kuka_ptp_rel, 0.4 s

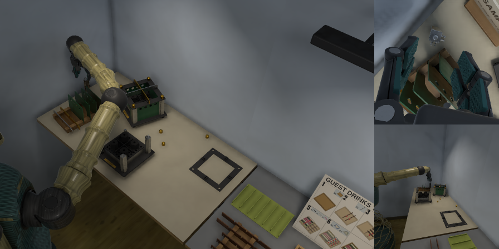R joints 103 23 76 59 -83 -82 48, 1007 -153 953, 17 -4 -98, -22 -98 1, 60. Torso joints 536. Base. Camera -675 -595 2332, 69 -7 -72, -2 -100 8

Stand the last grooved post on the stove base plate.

PTP_REL {A1 -1.12, A2 -0.56, A3 -0.56, A4 -1.10, A5 0.25, A6 1.23, A7 -1.25}
GRIP(44.5)
